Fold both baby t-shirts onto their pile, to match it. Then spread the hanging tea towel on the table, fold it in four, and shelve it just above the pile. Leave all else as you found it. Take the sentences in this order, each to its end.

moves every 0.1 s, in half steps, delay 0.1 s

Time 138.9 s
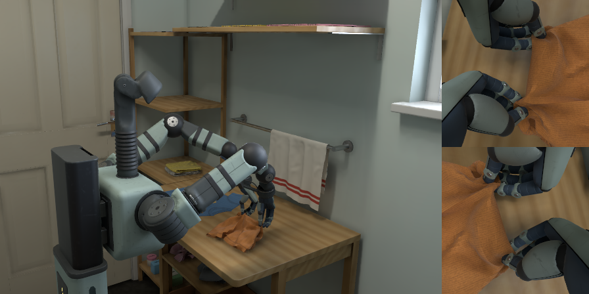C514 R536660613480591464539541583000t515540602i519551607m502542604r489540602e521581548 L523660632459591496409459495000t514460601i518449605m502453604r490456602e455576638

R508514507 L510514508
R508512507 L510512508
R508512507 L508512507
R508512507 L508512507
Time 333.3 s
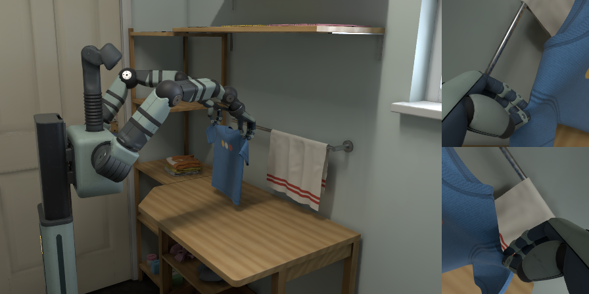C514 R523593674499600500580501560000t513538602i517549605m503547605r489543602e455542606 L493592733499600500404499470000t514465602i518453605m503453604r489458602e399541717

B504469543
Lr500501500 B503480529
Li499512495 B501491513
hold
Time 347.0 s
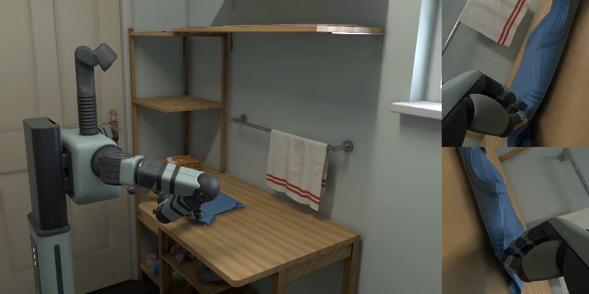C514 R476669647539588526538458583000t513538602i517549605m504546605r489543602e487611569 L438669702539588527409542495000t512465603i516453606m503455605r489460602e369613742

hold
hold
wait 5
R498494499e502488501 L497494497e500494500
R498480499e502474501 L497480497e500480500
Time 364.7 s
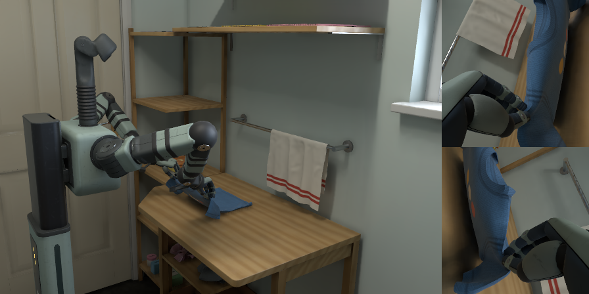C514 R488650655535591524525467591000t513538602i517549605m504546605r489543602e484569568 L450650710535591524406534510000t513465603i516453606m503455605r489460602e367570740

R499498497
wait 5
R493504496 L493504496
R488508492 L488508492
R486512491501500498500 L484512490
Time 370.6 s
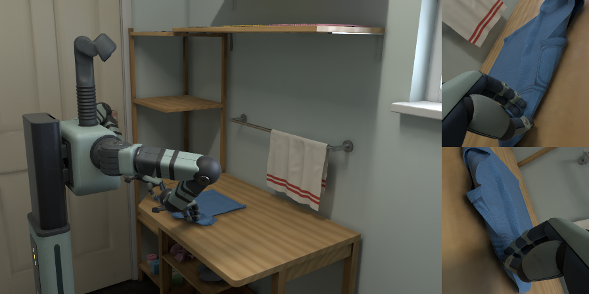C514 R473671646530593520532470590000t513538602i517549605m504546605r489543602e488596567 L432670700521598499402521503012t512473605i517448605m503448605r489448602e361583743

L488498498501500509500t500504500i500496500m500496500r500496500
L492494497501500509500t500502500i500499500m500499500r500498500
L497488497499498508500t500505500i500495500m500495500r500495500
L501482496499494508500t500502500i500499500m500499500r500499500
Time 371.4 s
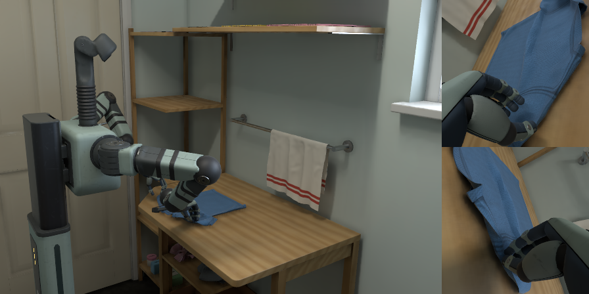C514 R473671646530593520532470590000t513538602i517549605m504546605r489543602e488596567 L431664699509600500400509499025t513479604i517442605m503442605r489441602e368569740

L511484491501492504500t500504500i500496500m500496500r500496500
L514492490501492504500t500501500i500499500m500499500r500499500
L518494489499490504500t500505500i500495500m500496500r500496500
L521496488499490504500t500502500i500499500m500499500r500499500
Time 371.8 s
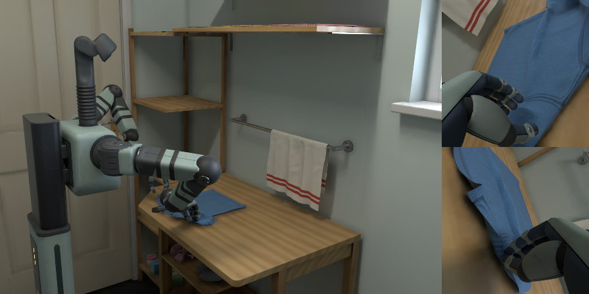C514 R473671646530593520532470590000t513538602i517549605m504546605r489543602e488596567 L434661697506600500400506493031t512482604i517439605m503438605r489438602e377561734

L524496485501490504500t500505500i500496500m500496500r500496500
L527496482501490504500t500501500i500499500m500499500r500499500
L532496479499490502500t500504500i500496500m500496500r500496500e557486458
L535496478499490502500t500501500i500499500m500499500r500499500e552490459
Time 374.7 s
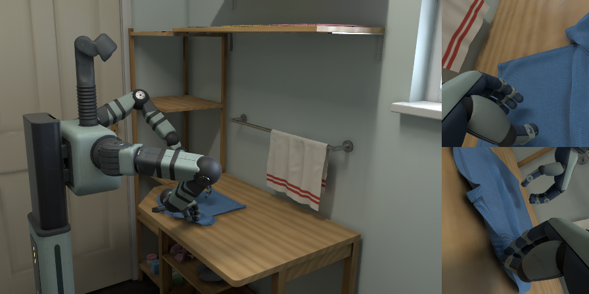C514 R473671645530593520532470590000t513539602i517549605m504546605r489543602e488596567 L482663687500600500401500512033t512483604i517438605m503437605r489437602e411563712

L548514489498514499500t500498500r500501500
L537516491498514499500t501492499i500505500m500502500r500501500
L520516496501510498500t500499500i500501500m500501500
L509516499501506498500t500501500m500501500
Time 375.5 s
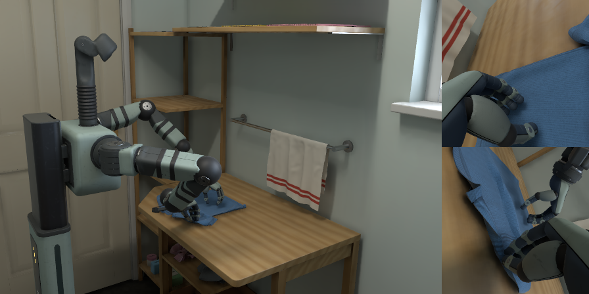C514 R473671645530593520532470590000t513539602i517549605m504546605r489543602e488596567 L493670685500600500403500524030t513482604i517440605m503439605r489438602e418574707

L497506501
hold
hold
L498498499
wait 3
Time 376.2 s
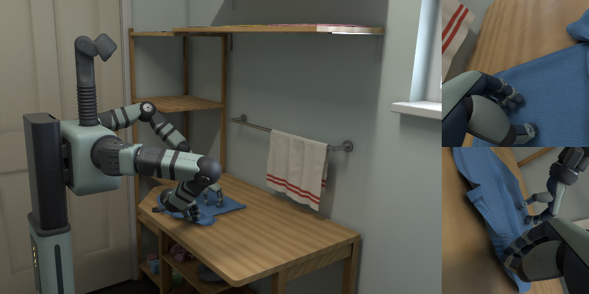C514 R473671645530593520532470590000t513539602i517549605m504546605r489543602e488596567 L493672685500600500403500524030t513482604i517440605m503439605r489438602e419575707

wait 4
L497500501
L497502501
hold
L496502499
L496504499
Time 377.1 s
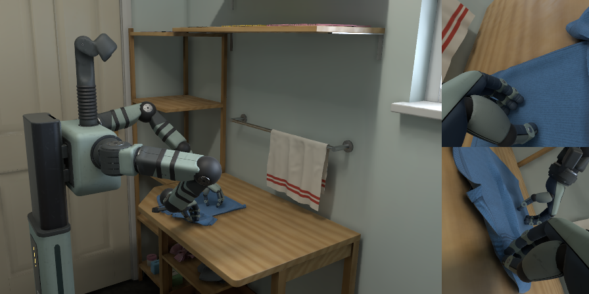C514 R473671645530593520532470590000t513539602i517549605m504546605r489543602e488596567 L493672685500600500403500524030t513482604i517440605m503439605r489438602e419576707

hold
L497502501
L497502501
L497502501
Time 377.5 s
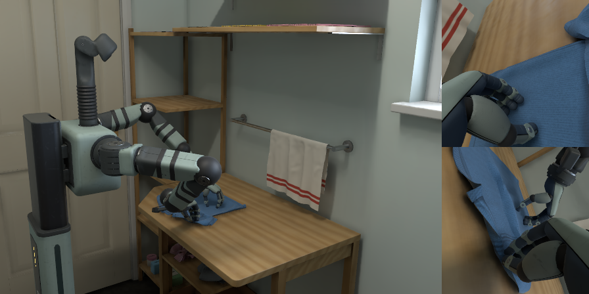C514 R473671645530593520532470590000t513539602i517549605m504546605r489543602e488596567 L493673685500600500403500524030t513482604i517440605m503439605r489438602e419576707

hold
hold
L498500499
R494500498501500504500
R493500496499500508500 L497502501i500499500
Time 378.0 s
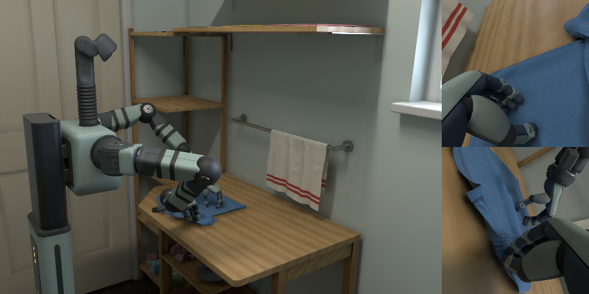C514 R473671645530593520532470590000t513539602i517549605m504546605r489543602e488596567 L493673685500600500403501524030t513482604i517440605m503439605r489438602e419576707

R492498493499500510500
R492500493499500510500
R492500493499498510500
R492500493499498510500
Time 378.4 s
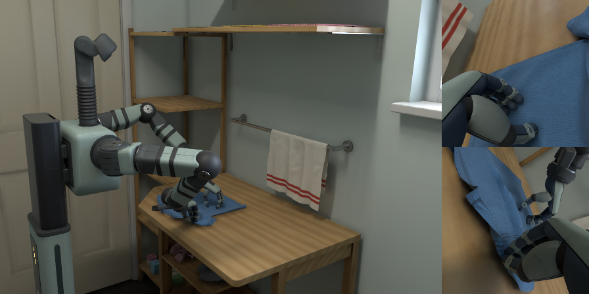C514 R471671644523595520534473590000t513539602i517549605m504546605r489543602e488592566 L493673685501600500403501524030t513482604i517440605m503439605r489438602e419577707

R491500495501500511500
R491500495499500510500 Lt500500501i501499501m500499501
R491500495499500510500 L497502501
R491500495499500510500 Li501498501
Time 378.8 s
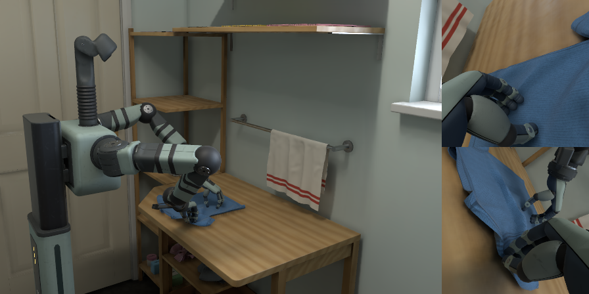C514 R470671643515597520535476590000t513539602i517549605m504546605r489543602e487588565 L493673685501600500403501524030t513482605i518440605m503439605r489438602e419577707

R492500493499500510500 Li500498500
R494500494499500508500 Lt500501500
R495500496500500506500 Lm500499500
hold
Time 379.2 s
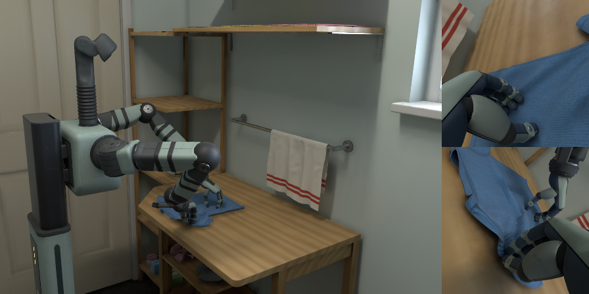C514 R468672642508598519537479591000t513539602i517549605m504546605r489543602e487585564 L493673685501600500403501524030t513482605i518439605m503439606r489438602e419577707

L496502501
Lt499501499
hold
Li499499500
R496498501
hold
L497502501
R497500501
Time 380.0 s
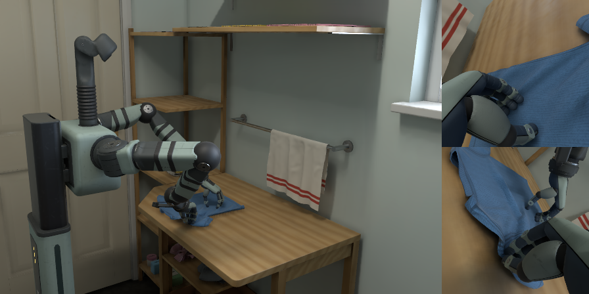C514 R468671642508598519537479591000t513539602i517549605m504546605r489543602e487584565 L493673684501600500403501524031t512483604i517439605m503439605r489438602e419577707

hold
Lt500500501
hold
R496498499498498499500t501511495i500489496m500496498 Li500499500
R498498499496498501500t500502499i501494498m500499499r500503500
R498498499495500502500t500491502i501501500m500504500r500508500
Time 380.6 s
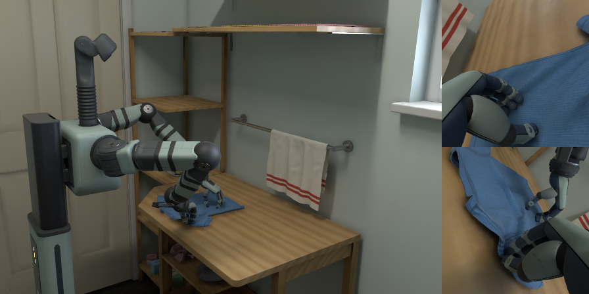C514 R468672642508598519536480591000t513539602i517549605m504546605r489543602e487584565 L493673684501600500403501524031t512482605i517439605m503439605r489438602e419577707

R497498497495500502500t499492502i501499500m500502500r500505500 Li501499500
R498498495495500502500t499488502i500503500m499505500r500507500 L497500501
R498498495494500500500t499494501i500502500m500502500r500502500
R498496495494498500500t500495500i500504500m500504500r500505500 L497500501502500501500
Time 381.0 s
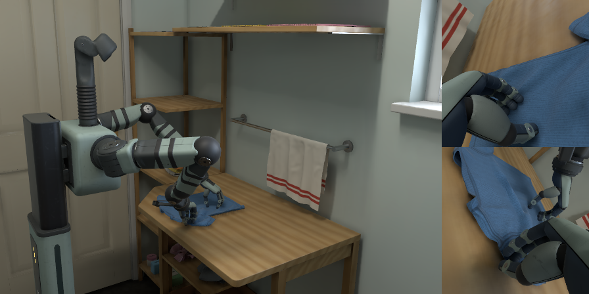C514 R468671641506599515537484592006t513530604i518549605m504549605r489549602e487580567 L493673685500600500403501524031t513482605i518438605m503439605r489438602e419577707

R496496494493498502500t500499500i500501500m500501500r500501500
R494496492492500504500t500497500i500503500m500504500r500504500 L497498501
R492496487492502504500t500499500i500501500m500501500r500501500 L497496503t500499499i500501500r500501500
R493496489493500502500t500496500i500504500m500504500r500504500 L497492503499502502500
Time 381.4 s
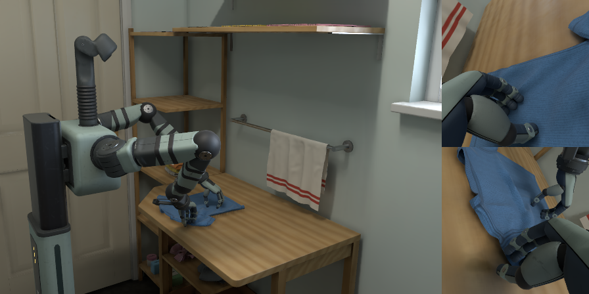C514 R467671640504599510536489593014t512526604i518552605m503552605r489553602e487576570 L493673685500600501403500524031t513482605i518438605m503439605r489438602e419576706

R494496492493500502500t500499500i500501500m500501500r500501500 L497484503500504500500i499500500m500501500
R497490497493498502500t500496500i500504500m500504500r500504500 L497476503500506500500t500498500i499500500r500502500
R497482503493494502500t500499500i500501500m500501500r500501500 L494468504500506500500t500494499i500503499m500502499r500505500
R496470507496490501500t500496500i500504500m500504500r500504500 L494466504498506499500t500500501i500502500m500501500r500501500
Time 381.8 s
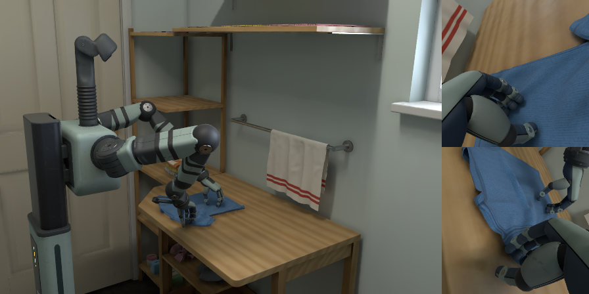C514 R467670638502600505536494593019t512523604i518555605m503555605r489556602e486571572 L493670685499600501404499526030t513481604i517439605m503439605r489440602e418574707

R492462510496490501500t500499500i500501500m500501500r500501500e485456507 L496468507498506499500t500498500i500502500m500502500r500502500
R492462512495492502500t500497500i500503500m500503500r500503500e483454513 L492474510500508500500t500503501i500499501m500500501r500497500
R493464514495492502500t500499500i500501500m500501500r500501500e480454521 L491478514500512500500t500501500r500499500
R492472518497490501500t500498500 L489482520500514500500i500501500m500500499
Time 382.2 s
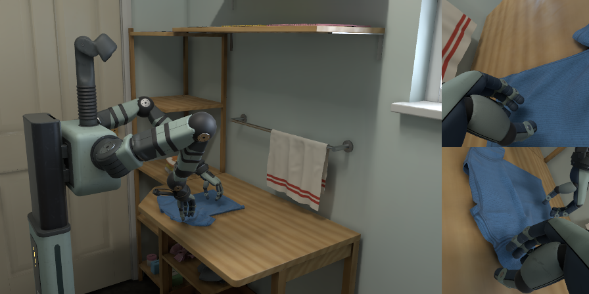C514 R465663639501600502530498595025t512521604i518558605m503558605r489559602e483562575 L492664687500600500405500531026t513479604i517441605m503441605r489442602e416570708

R486478523498488499500t500499500 L486482527500514500500m500501500
R483482530500488500500 L485482531500514500500m500501500
R479484537500488500500t501500500 L482484534500514500500
R476486545500488500500 L481486536500514500500
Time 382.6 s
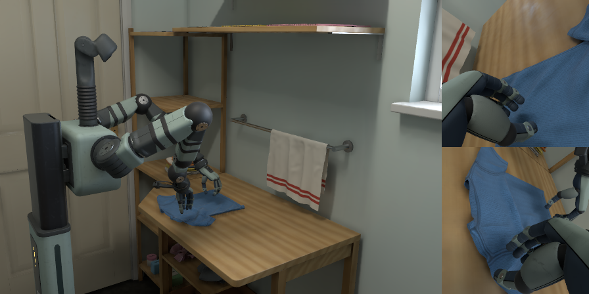C514 R463658644500600500522500598027t512519604i518559605m503559605r489559602e480556580 L490660692499600500409499541027t513480604i518441605m503441605r489441602e413567711

R472488550500488500500 L481486538500514500500
R469488553500488500500t500503500i500499500r500499500 L481486538500514500500t500499500r500501500
R469488555501488498500t500500501i499500500r501500500 L481490538498514499500m500501500
R468490557501490498500t500502500i500499500r500499500 L482492534498514499500t500497500i500501500
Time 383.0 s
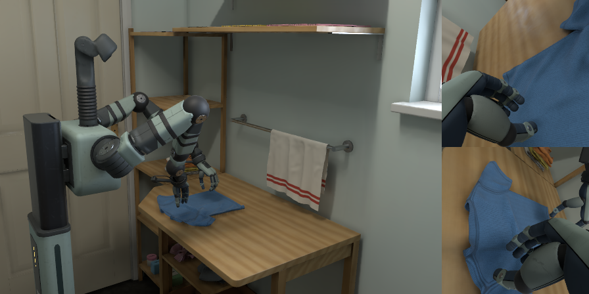C514 R458656654500600500513500599026t513520604i518559605m503559605r489559602e477552591 L486658700500600501413499550026t513480604i518442605m503441606r489441602e409566715

R468492557502490501500t500506499i500496499m500498500 L485496531500514500500t500500501i500501500
R467494552502488501500t500501499i500499500m500499500 L487496525500512500500t499500500
R469496548500488500500t500499500 L488498523500510500500t500501500
R471498547500490500500 L488498523500510500500
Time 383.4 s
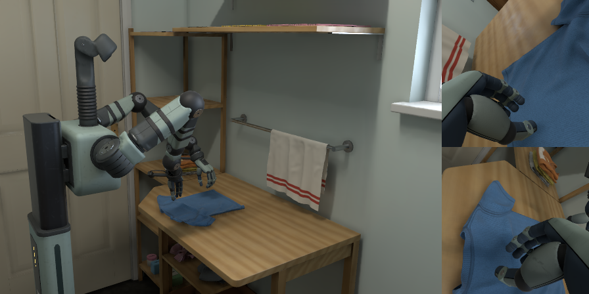C514 R451654666500600500505500600021t513524604i518556605m503558605r489558602e473551603 L483657707500600500419500558024t513479605i517442605m504442606r489442602e407567719

R472498545500490500500 L487498521500510500500
R472500543500492500500 L488498521500510500500
R471500543500492500500 L489500520500510500500
R471500543502492501500 L489500520500508500500
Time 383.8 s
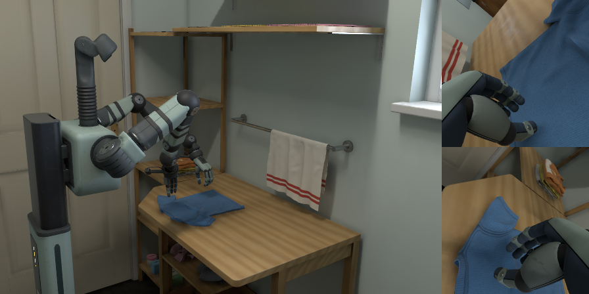C514 R445654676500600499497501600024t513521604i518557605m503558605r489558602e469551613 L481657712500600500423500564025t513479605i517442605m504442605r489442602e405568720

R472500543502494501500 L490500518500508500500
R472502543503494499500 L490500518500510500500
R471504543501492498500 L490502518500510500500
R471504543500492500500 L490502516500510500500
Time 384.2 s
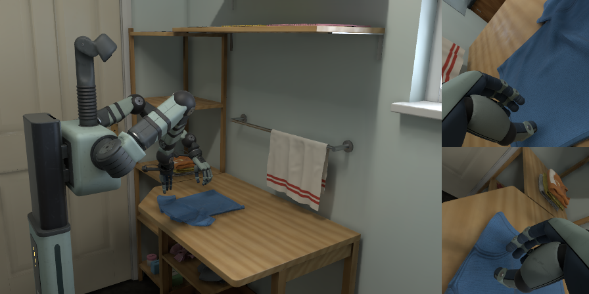C514 R439655685500600500492500600024t513521604i518557605m503558605r489558602e464553621 L479657716500600500428500569025t513479605i517442605m504442605r489442602e404570722

R471504541500492500500e487520532 L490502516500510500500
R471506541500492500500 L491502514502508501500
R471506541502494501500 L492504512502508501500
R471508541502494501500 L494504513500510500500
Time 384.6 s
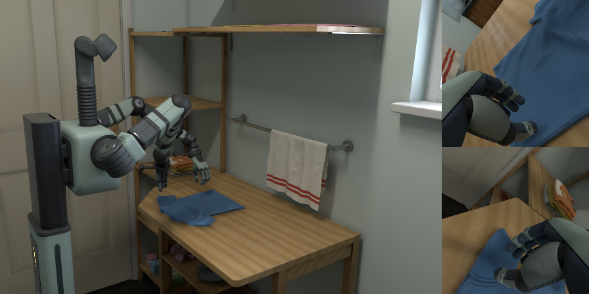C514 R433656695500600500486500599024t513521604i518557605m503558605r489558602e460556628 L477658720500600500433500574025t513479605i517442605m504442605r489442602e404572723

R471510541500492500500 L494506513500510500500
R478506528 L496504507500506500500
hold
R499498497
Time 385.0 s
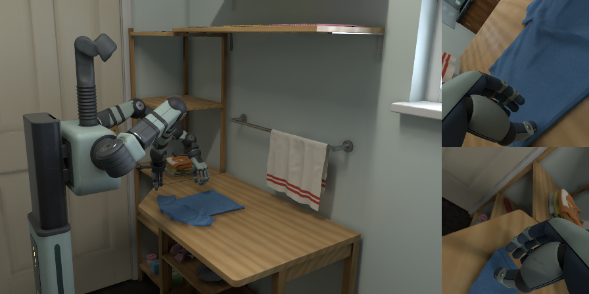C514 R428658703500600500482501598024t513521604i518557605m503558605r489558602e456560634 L476659723500600500438500578025t513479605i517442605m504442605r489442602e404575724

hold
hold
hold
R501500498
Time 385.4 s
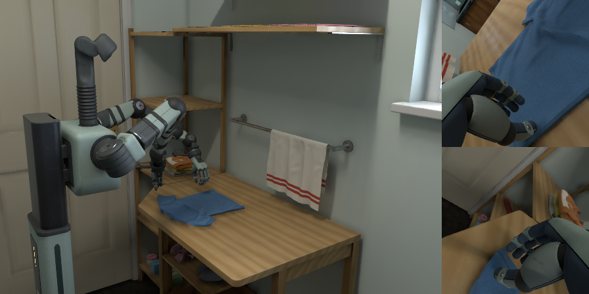C514 R427658703500600500482500598024t513521604i518557605m503558605r489558602e456560634 L476659723500600500438500578025t513479605i517442605m504442605r489442602e404575724

R501500496
L499498496
R501498496
hold
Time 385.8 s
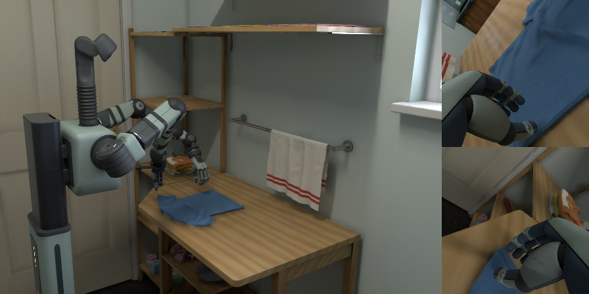C514 R427658703500600500482500598024t513521604i518557605m503558605r489558602e456560634 L476659723500600500438500578025t513479605i517442605m504442605r489442602e404575724

hold
B502500500
B510500500
B521500501
B531500501
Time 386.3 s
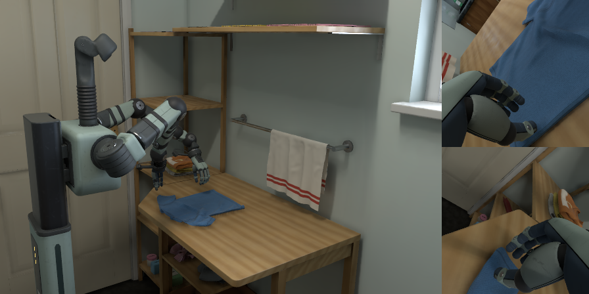C514 R428658703500600500482500598024t513521604i518557605m503558605r489558602e458560635 L476659723500600500438500578025t513479605i517442605m504442605r489442602e406575725

B534500501
B530500501
B518500501
hold
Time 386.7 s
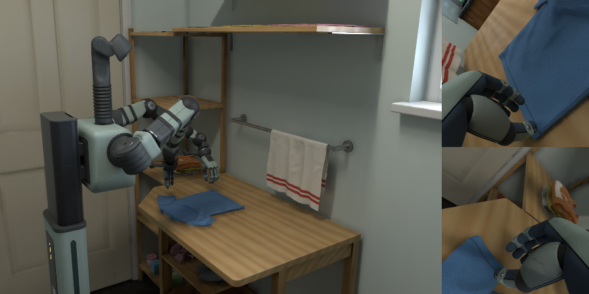C514 R440659712500600499482501598024t513521604i518557605m503558605r489558602e468560643 L489660732499600500437500578025t513479605i517442605m504442605r489442602e416575732

hold
hold
hold
hold
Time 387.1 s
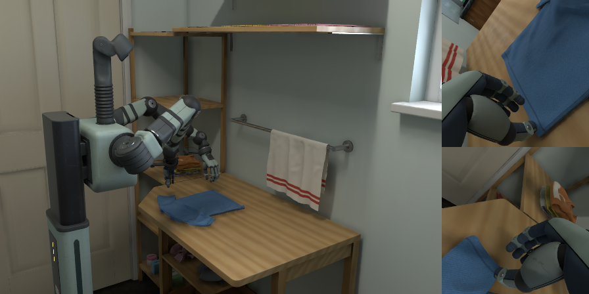C514 R439657711501600500481500598024t513521604i518557605m503558605r489558602e469560643 L488658731500600500437500578025t513479605i517442605m504442605r489442602e417574733

hold
hold
hold
hold
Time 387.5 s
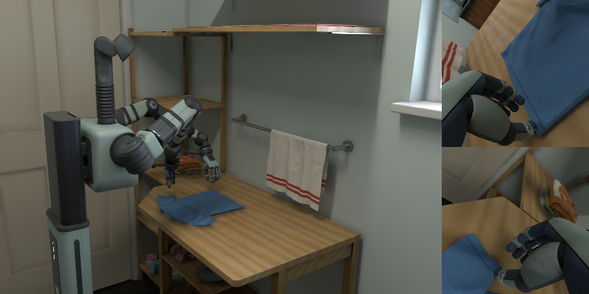C514 R441658712500600500482500598024t513521604i518557605m503558605r489558602e469560643 L489659732500600500437500578025t513479605i517442605m504442605r489442602e417575733

hold
hold
R498502499 L499502496
R495506502 L498506495
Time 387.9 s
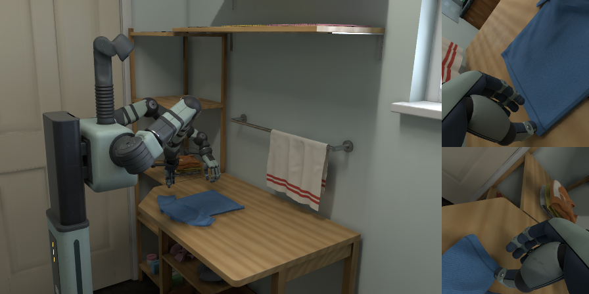C514 R441658712500600500482500598024t513521604i518557605m503558605r489558602e469560643 L489659732500600500437500578025t513479605i517442605m504442605r489442602e417575733

R493508502 L498508495500502500500
R495508502 L499508497
R495508502e507518504 L501506496
R494508504e509522505 L499506496500502500500
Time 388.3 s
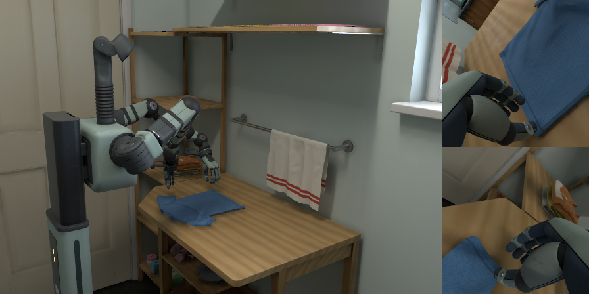C514 R440660713500600500482500598024t513521604i518557605m503558605r489558602e469562645 L489661732500600500438500578025t513479605i517442605m504442605r489442602e418576733

R495508502e507518504 L499506496
R495508502e504518506 L499508497
R495508502 L499508497
R495508502 L499508497500502500500
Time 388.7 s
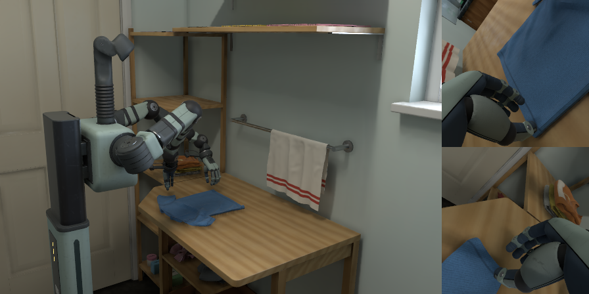C514 R439662714500600500482500598024t513521604i518557605m503558605r489558602e470565646 L489663731500600500439500579025t513479605i517442605m504442605r489442602e418578733

R495508502 L499506496
R495508502e505518504 L499508496
R496510501e508520503 L499508497501502498500
R498510499e508518503 L499508497
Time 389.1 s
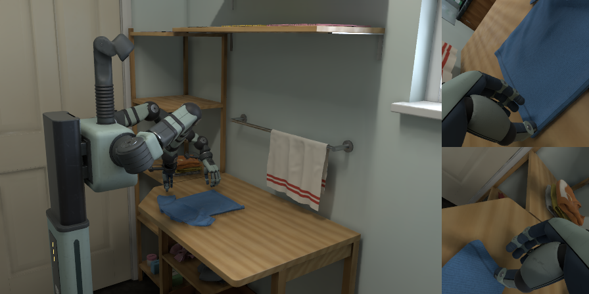C514 R438664715500600500482500598024t513521604i518557605m503558605r489558602e470568647 L489665731500600500439500580025t513479605i517442605m504442605r489442602e419579733

R498510499e506516502 L499508497
R498510499e506518502 L499508496
R498510499e506518502 L499508496500502500500
R498508499e506516502 L499508497
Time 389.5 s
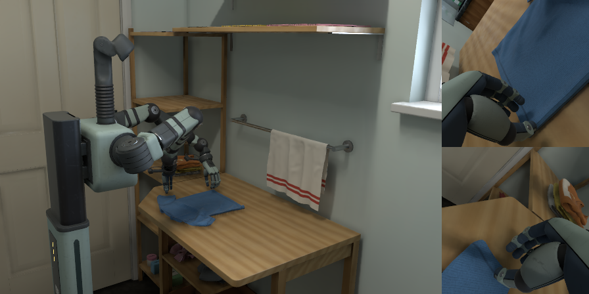C514 R437666716500600500482500598024t513521604i518557605m503558605r489558602e471571647 L489667731500600500440500580025t513479605i517442605m504442605r489442602e419581733

R499510497 L499510497
R499510497 L499510497
R499510497 L499508497
R499510497 L499508497
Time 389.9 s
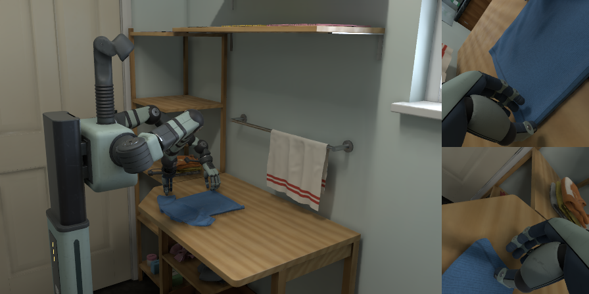C514 R437669716500600500482500598024t513521604i518557605m503558605r489558602e472573648 L489669731500600500441500581025t513479605i517442605m504442605r489442602e420583732

R499512497 L499508497
R499512497 L499508496
R499510497 L499508496
R499508497 L499508497
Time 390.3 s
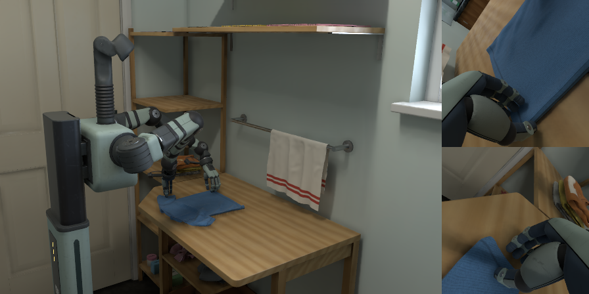C514 R437671716500600500482500598024t513521604i518557605m503558605r489558602e471575649 L489672731500600500441500581025t513479605i517442605m504442605r489442602e420585732

R499510497e507516498 L499508497
R499510497e509522499 L497508497
R501498496e500500500 L499496497
hold
